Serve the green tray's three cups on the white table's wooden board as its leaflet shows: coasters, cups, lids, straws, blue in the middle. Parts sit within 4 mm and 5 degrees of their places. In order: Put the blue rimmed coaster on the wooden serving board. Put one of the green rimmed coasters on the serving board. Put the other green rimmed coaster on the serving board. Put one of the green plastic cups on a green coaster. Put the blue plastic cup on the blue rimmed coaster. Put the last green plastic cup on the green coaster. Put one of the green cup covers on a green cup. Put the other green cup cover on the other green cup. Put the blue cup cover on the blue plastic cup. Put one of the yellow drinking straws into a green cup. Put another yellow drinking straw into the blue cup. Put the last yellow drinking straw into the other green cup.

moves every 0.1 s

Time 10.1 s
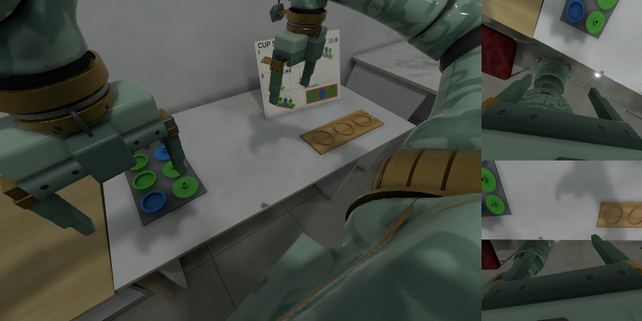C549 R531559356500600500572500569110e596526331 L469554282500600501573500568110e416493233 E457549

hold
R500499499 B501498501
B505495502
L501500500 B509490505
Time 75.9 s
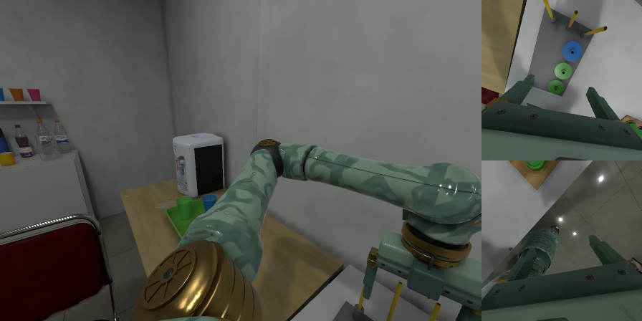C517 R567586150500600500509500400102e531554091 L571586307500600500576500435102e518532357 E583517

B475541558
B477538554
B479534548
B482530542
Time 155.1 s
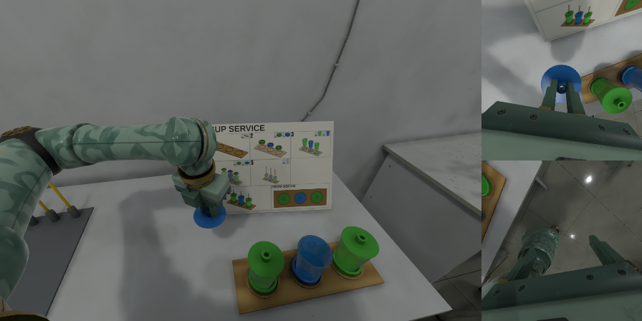C537 R601578239500600500588500452102e630545176 L485596323505599512590501456019e411549321 E527537

L551492490500503500500
L551493489500503500500
L551493488500503499500
L550494486500503499500e553498507
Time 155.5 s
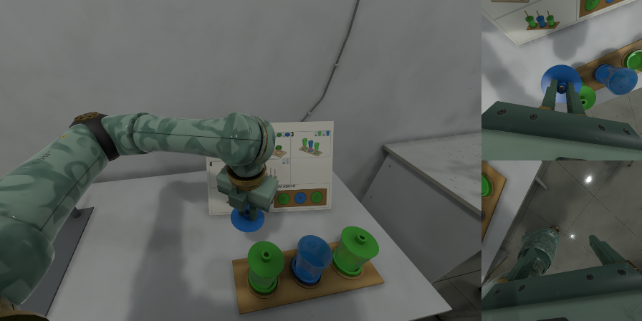C537 R601578239500600500588500452102e630545176 L506593319505599512588501453019e437546330 E527537

L550495486500503499500e553500502
L550495485500503499500e551498498
L549495484500503499500e550497495
L546495485e545497492
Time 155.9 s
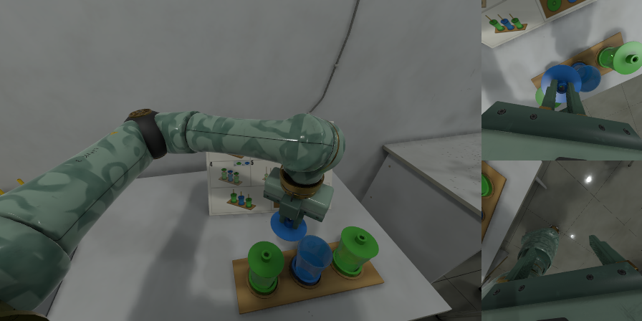C537 R601578239500600500588500452102e630545176 L531591312505599512586502449019e461544329 E527537

L540496486500501498500e539498490
L528497489
L517499494500501499500
L507502498
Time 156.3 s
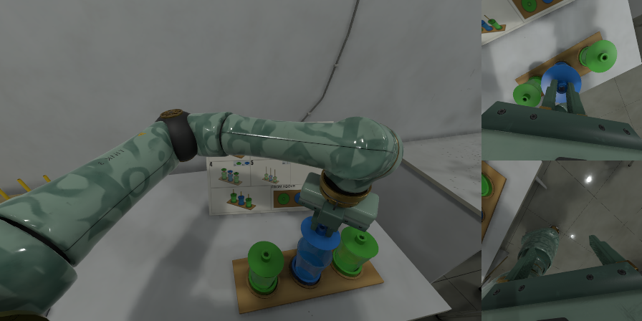C537 R601578239500600500588500452102e630545176 L545590308506599512585501448019e474543326 E527537

L501505500
L499505500
hold
L500500500
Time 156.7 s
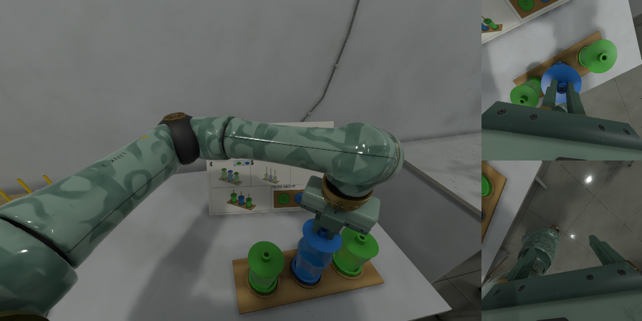C537 R601578239500600500588500452102e630545176 L545592308507599512585500447019e474545326 E527537

hold
hold
L499508499
L498517498
L498520497
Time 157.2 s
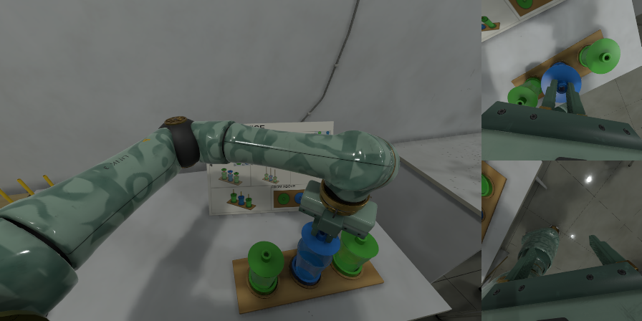C537 R601578239500600500588500452102e630545176 L545594308507599512585500447019e474547326 E527537

L498520497
L499517498e499516499
L500513499e499514499
L500510500
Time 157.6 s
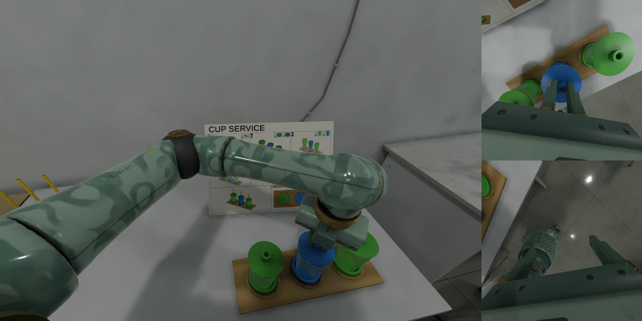C537 R601578239500600500588500452102e630545176 L544603306507599512585500447019e474553325 E527537

L499508500
L499505500
hold
hold
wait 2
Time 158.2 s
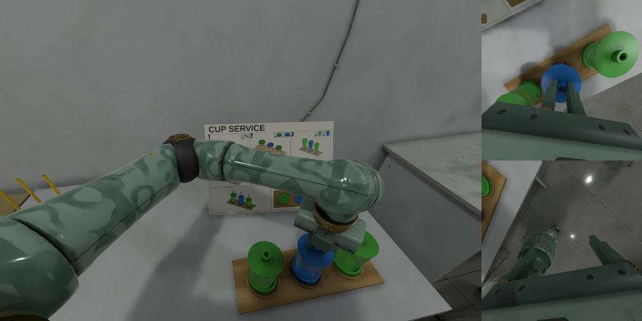C537 R601578239500600500588500452102e630545176 L544605307507599512585500447019e473555325 E527537

hold
L500501499500499500515
hold
hold
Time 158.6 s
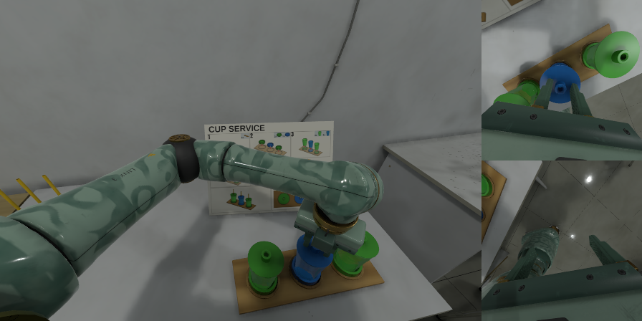C537 R601578239500600500588500452102e630545176 L544605306507599512585500448034e473555325 E527537

L499499500
L499498500
L499493500
L500487500
L500481500
